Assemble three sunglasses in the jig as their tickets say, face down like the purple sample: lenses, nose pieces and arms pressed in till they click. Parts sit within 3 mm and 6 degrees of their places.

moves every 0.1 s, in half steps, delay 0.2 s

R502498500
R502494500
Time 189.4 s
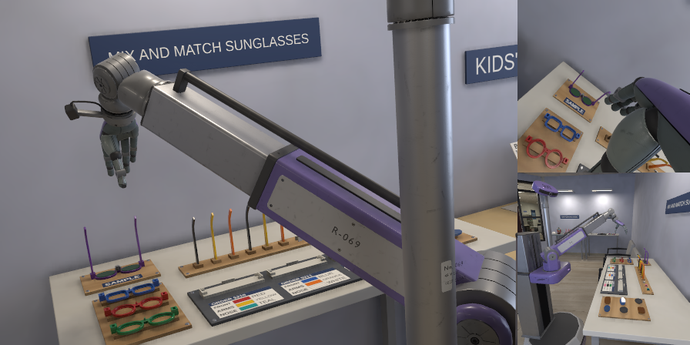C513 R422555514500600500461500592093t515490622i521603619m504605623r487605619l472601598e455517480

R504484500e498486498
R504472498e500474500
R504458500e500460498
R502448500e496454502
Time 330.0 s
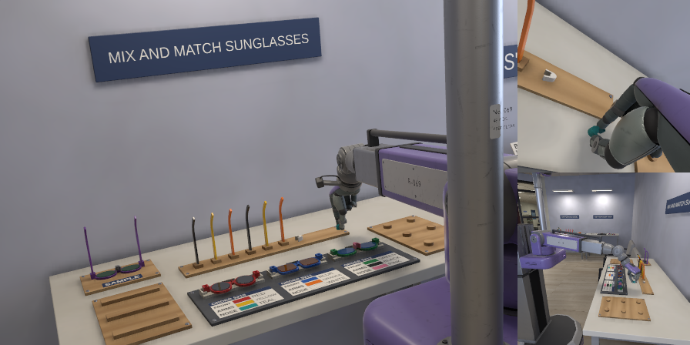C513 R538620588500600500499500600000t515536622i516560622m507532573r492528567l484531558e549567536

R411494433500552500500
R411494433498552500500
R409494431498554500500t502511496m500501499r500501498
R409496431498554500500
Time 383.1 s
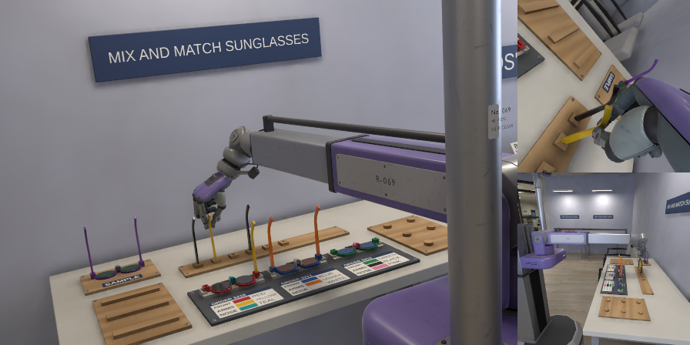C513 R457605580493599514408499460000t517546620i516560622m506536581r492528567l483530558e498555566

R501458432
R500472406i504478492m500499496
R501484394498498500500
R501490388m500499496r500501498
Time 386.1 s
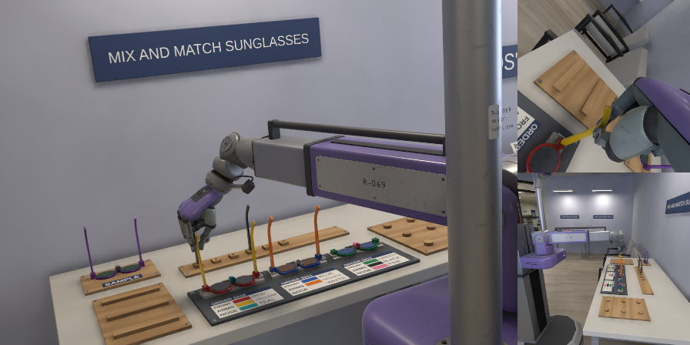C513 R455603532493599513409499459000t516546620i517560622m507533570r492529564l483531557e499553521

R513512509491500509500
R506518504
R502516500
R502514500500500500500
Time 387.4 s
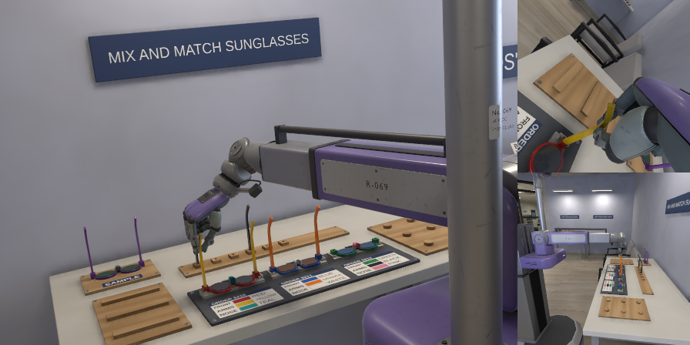C513 R457605533487599508409492459000t516545619i517563622m506533571r493529565l483531557e502557524

R499488510i500502500
R494486524
R487478541t500493501i499503500m500501507r499501505l500500506
R484468555502500498500t500488502i499504501m500502507r499501506l500500505
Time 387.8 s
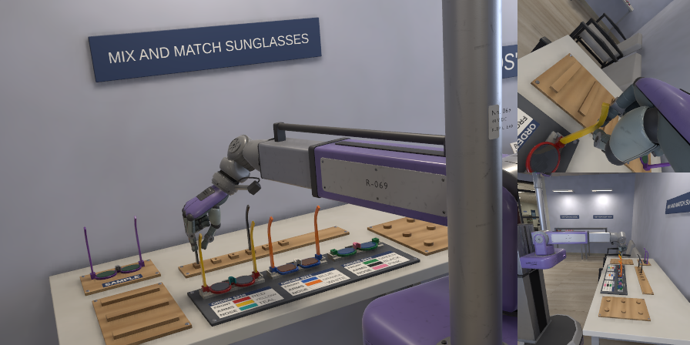C513 R456603536488599508409492459000t515543619i517565622m507533570r493529564l483531557e501555526

R480464571504500496500t500489502m500502508l499501509
R479466585504500496500t499492501i499501500m500501504r500501503l500501506
R479470593504500496500m500500507r500501503l500501503
R478474595504500496500i500499500m500501503r500501503l500501502
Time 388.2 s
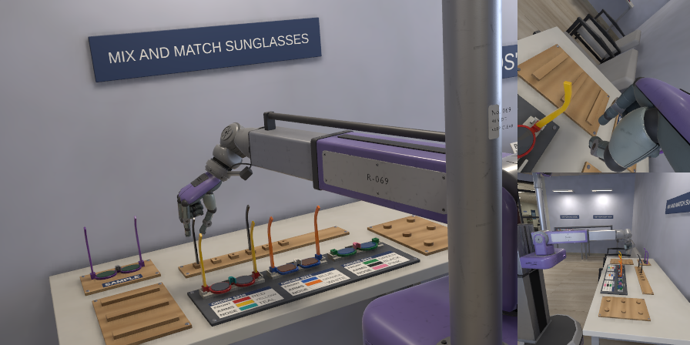C513 R452597550490599510409495459005t515531621i516568623m507535579r492530572l482531565e495549540

R481476589504500496500i500499500m500501503r499501503l500501502
R483482581502500496500i500498500m500501503r499501503l500501502
R487494563m500501504r500501503l500501502
R490504547502500498500r500500502
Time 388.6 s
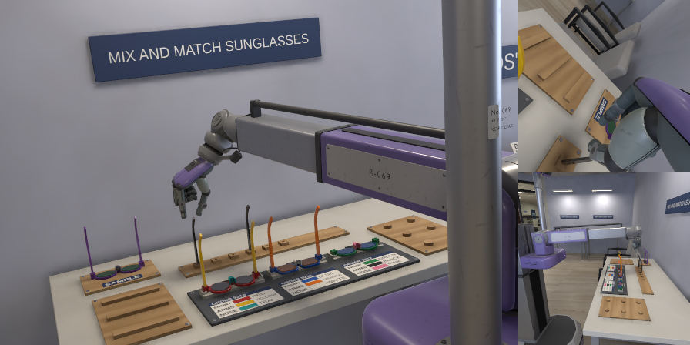C513 R447592571493599511409499459007t515530621i515567623m507536585r491531576l482532567e489544557

R496506524l500500503
hold
R504498498
hold
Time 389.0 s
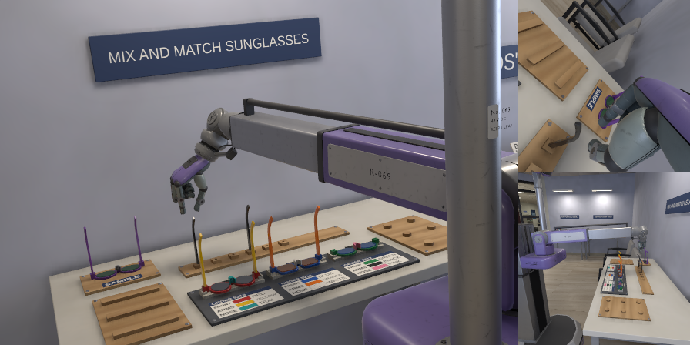C513 R446593576494599512409500459007t515530621i515566623m507536587r491531578l481533570e487545563

Rl501500501
hold
R502510498502500500500t500502501i500496500
R502530496504502500500t501502500
R502544496t502512496i502487497m500499498r500499497l501500498
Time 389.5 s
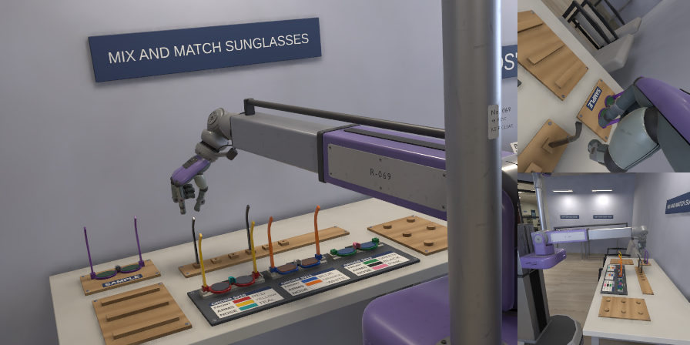C513 R446594575494599513409500459006t515530622i515565623m507536587r491531578l482532570e487545563

R502544496t500502500i500499500m499500500r500500499l500500501
R502538498t500506499i501494499m500500499r500500499l501500500
R502532498t499496502i499505501m500500501r500500501l500500501
R502520498m500500501
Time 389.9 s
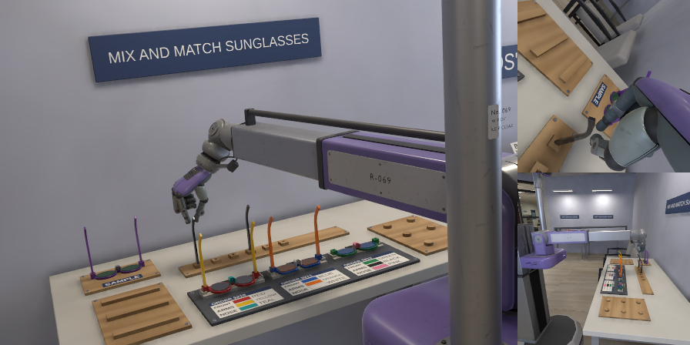C513 R446603575494599514409500459000t516536621i516558622m506536586r491531578l482532570e487554562

hold
hold
hold
R504498500
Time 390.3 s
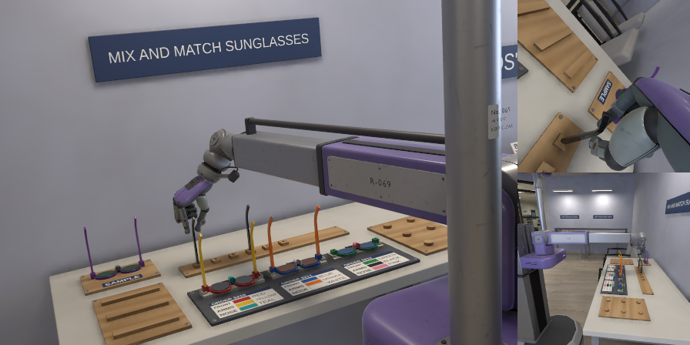C513 R446607575494599514409500459001t515533622i516562622m506536587r491531579l482532570e487556562

hold
hold
R504496500
hold
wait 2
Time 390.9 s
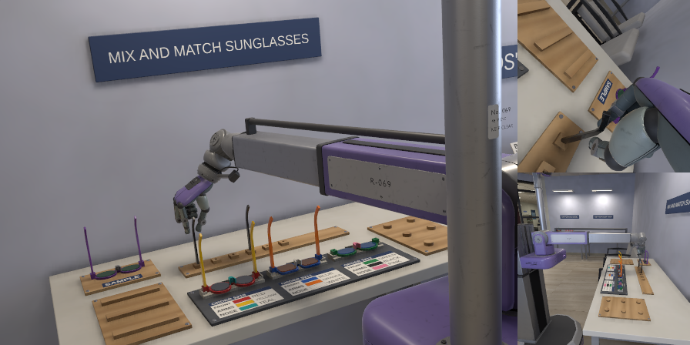C513 R446607575494599514409500459001t515533622i516562622m506536587r491531579l482532570e487556562

Rt500504500i500497499
Rt500506500i501495499
Ri500497500
Rt500505500i499504501
Rt500504500i500503501
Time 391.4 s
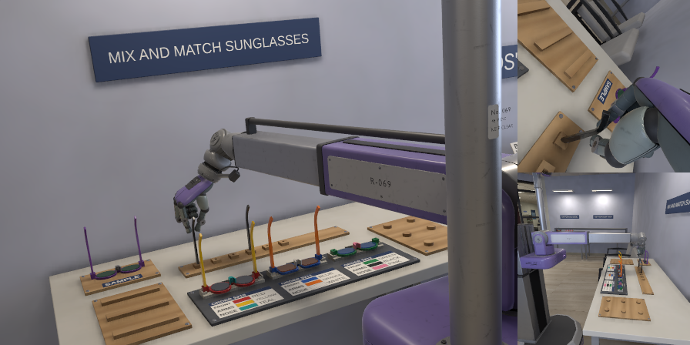C513 R446607575494599514409500459000t515538622i516558621m506536587r491531579l482532570e487556562

Rt500505500i500498500
Ri501496499
Ri501495499
Rt500504499
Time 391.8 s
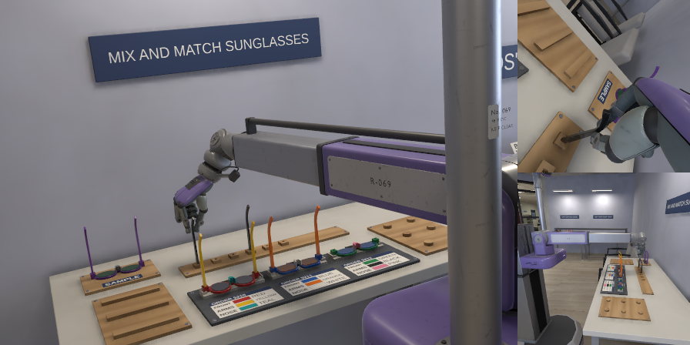C513 R446607575494599514409500459000t515540623i516558622m506537587r491531579l482532570e487556562

Rt501512495i501493498m500499498r500500498l501500499
Rt503523488i503482493m500498496r500499496l501500497
Rt504531482i504474488m500498496r500499496l502499496
Rt504529483m501498496r500499496l502499496
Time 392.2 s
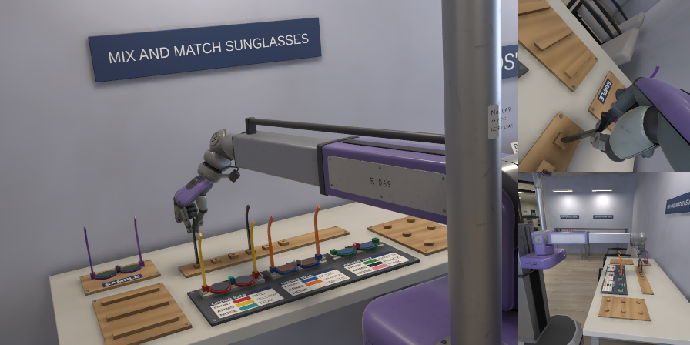C513 R446607575494599514409500459000t516541622i518556621m506537586r491531577l482532569e487556562

Rt504528484i503474488m501498496r500499496l502500496
Rm500498496r500499496l501499496
Rm500498496r500499496l501499496
Ri504475488m500498496r500499496l500499496
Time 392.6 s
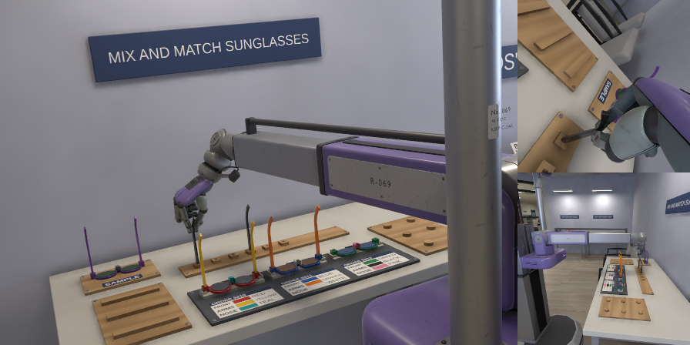C513 R446607575494599514409500459000t516542622i517556621m506536583r492530573l484531563e487556562

Rm500498496r500499496
Rm500499496r500499496l500500498
R502496498m501499496r500500496l501501498
Rm501499496r500500496
R500496498m500499496l500501499
hold
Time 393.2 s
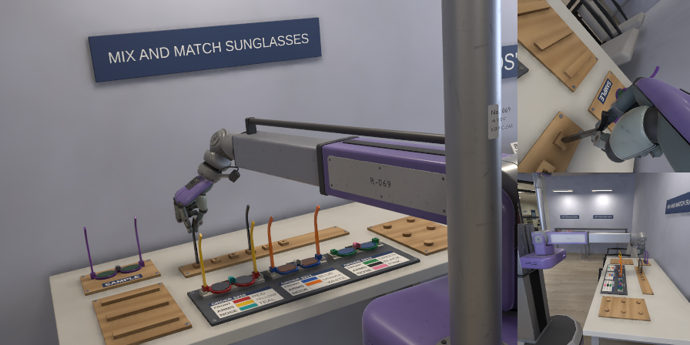C513 R446607575494599514409500459000t515542622i517556621m507536579r492528566l484531557e487556562

Rm500499496r500500497
R504494498m500499496
R506476498
R514458497m501499497r500501498
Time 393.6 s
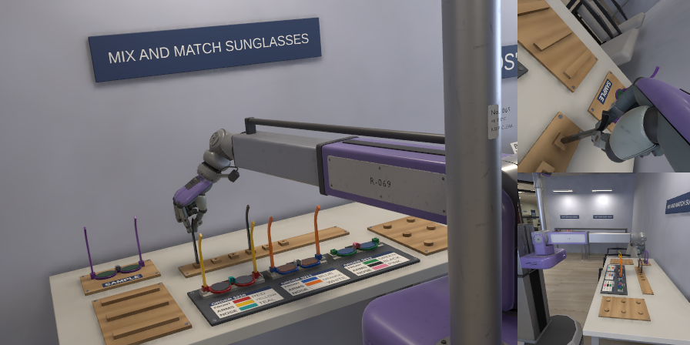C513 R446606575494599514409500459000t515542622i517556621m506535575r492528564l483531556e487556562

R539454495
R567462495t506528484m500499497
R591474493
R603486492
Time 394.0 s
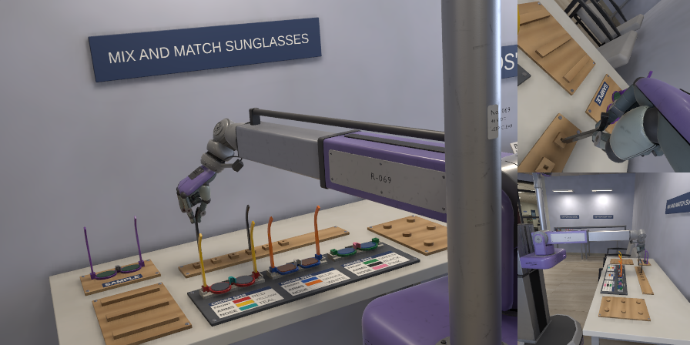C513 R453599575494599514409500460000t514542622i517556621m507534572r492529564l483531556e494549561

R609492493
R609494493
R607494493
R607494493
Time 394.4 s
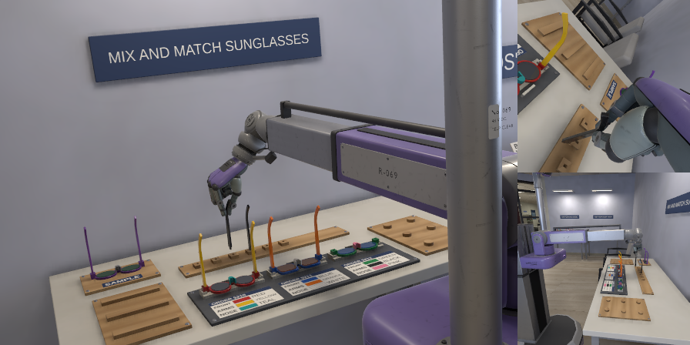C513 R474597573494599514409500460000t515542622i517556621m507533571r492529564l483531556e513548558

R607496493500502500500
R609496491
R609494491
R607494493
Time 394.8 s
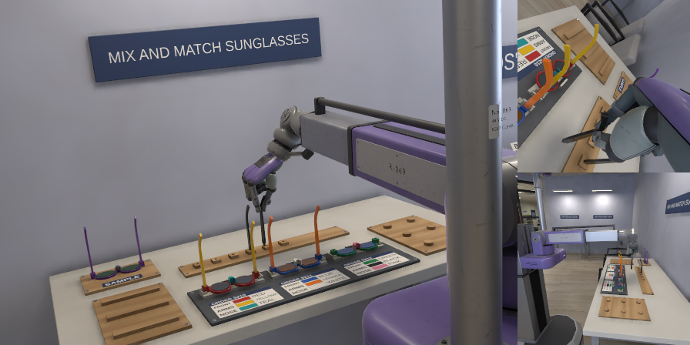C513 R497596571493599514408499460000t515542622i517556621m507533571r492529564l483531556e533548555

R607496493498500498500
R607496493t507528484m500499499
R599498492
R589504493
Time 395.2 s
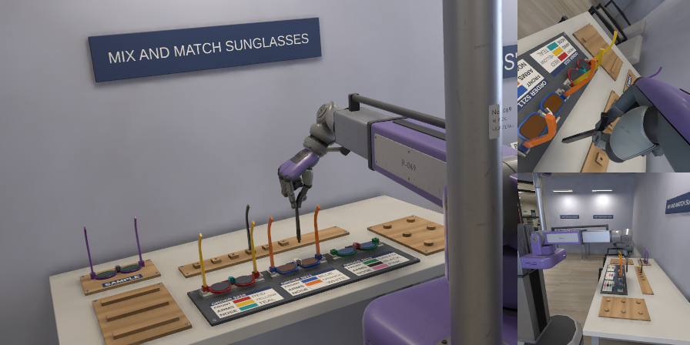C513 R521595569493599514408499460000t515542622i517556621m507533571r492529564l483531556e552547552

R569518495
R544528498
R520522498
hold
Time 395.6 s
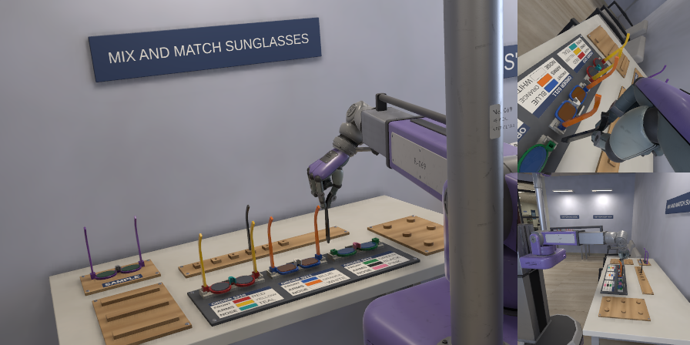C513 R533599568493599514408499460000t515542622i517556621m507533571r492529564l483531556e564550551

hold
hold
hold
hold
hold
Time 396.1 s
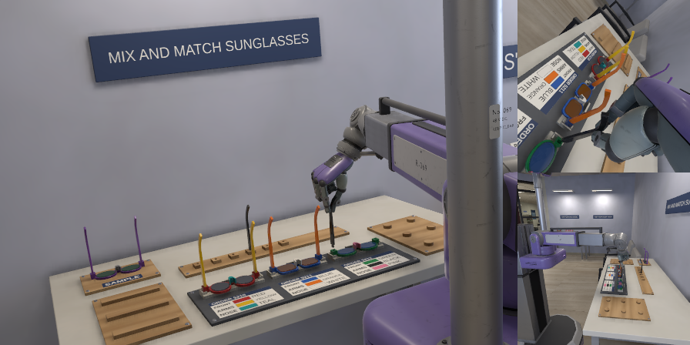C513 R534600568494599514408500460000t515542622i517556621m507533571r492529564l483531556e564551551

hold
R502500496
R506502496
R506502496
R502502498t507528484
R500504498
R500504498
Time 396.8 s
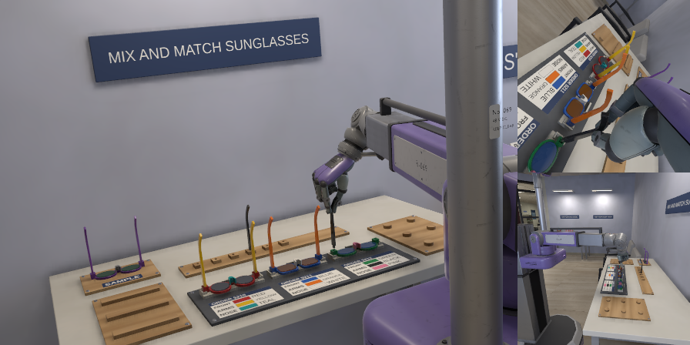C513 R535601568494599514408500460000t515542622i517556621m507533571r492529564l483531556e565551551

R502506498
R502508498500502500500
R502506498500514500500
R500502498500524500500
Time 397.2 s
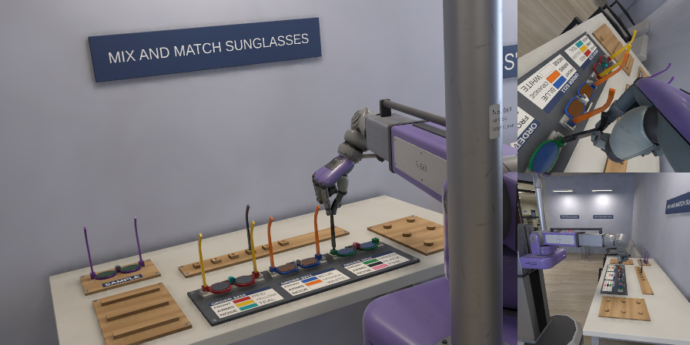C513 R535602568494599513408500460000t516542622i517556621m507533570r492529564l483531556e565553550

R500498498500518500500
hold
hold
hold
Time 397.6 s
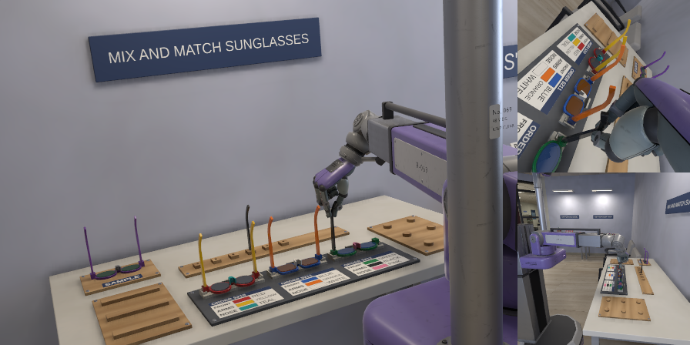C513 R535603568496599514404500471000t516542622i517556621m507533570r492529564l483531556e565553547

R500500500500502500500
R500504502498504500500
R500512502
R502516500498502500500
R502514498
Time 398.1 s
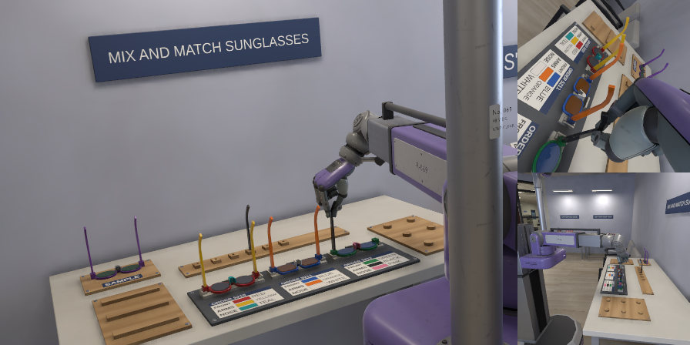C513 R534603568496599513404500473000t516542622i517556621m507533570r492529564l483531556e565554548

Rt508527485i505474488
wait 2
R502508500t504514494i502486495r500500499
R502506500t500499500i500499500r500500501l499500500
R500504500i500501500r499500500l499500500
R500500500r500500499l501500500
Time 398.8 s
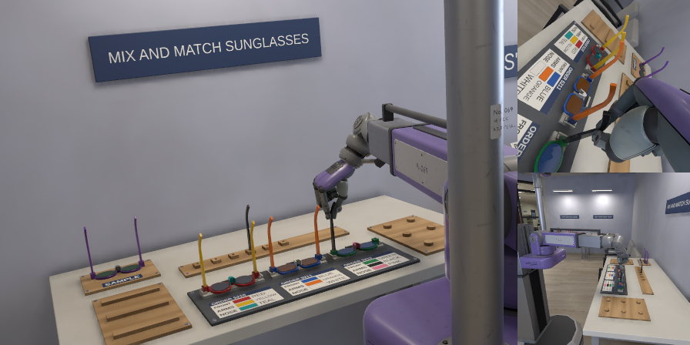C513 R534604568496599513404500474000t515542622i517556621m507533570r492529564l483531556e565554548

R502494500t501500500r500500499l501500500
R502492500t501499500i500501500
R495490510t500495500i499504501m500500501r500500501l500500501
R484486521t500488499i498510501m500500503r500501507l500499505
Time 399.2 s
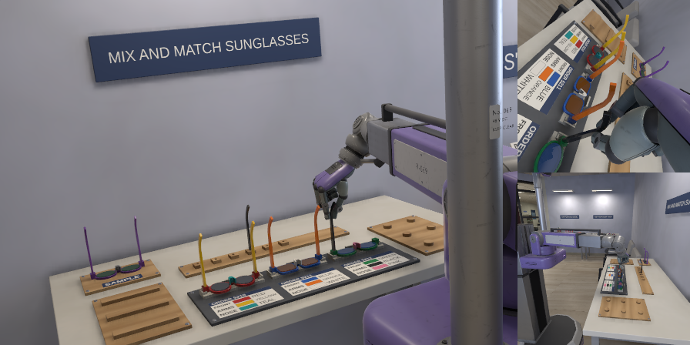C513 R534604568496599512404500474000t515540622i516558622m507532570r492529564l483531556e565554548

R465476531500498500500t500490500i499509501m500502510r499501506l500500509
R447466536502494500500i499505500m500501507r499499506l500501510
R425468536502492500500i500501500m500500507r499501503l500502508
R407474535502492500500i500499500m500501506r500501503l500501506
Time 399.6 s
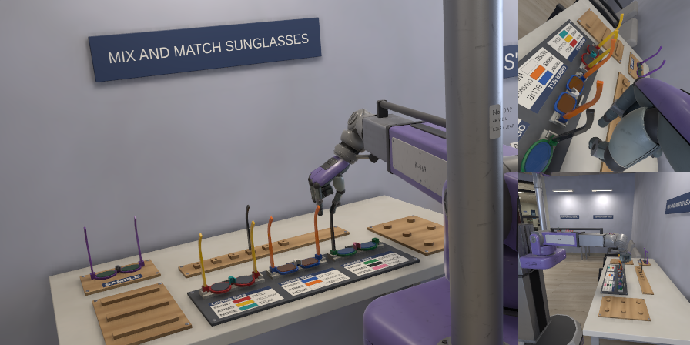C513 R529600573496599512404500473006t515530622i515567623m507533577r492530570l482531562e559550555

R401480534500492502500i500499500m500501505r500501503
R399482532500492502500r500501503l500501502
R399482532502492502500m500501503r500501502l500501502
R399482530502492502500m500501502
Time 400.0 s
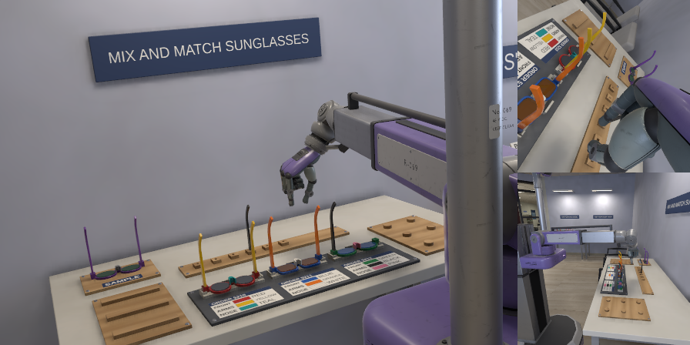C513 R510595581496599512406500467007t515529622i515566623m507534584r492530576l482532569e541546565

R405482529502492502500m500501502r500500501
R414486525502492502500m500501501
R432498521
R451508514
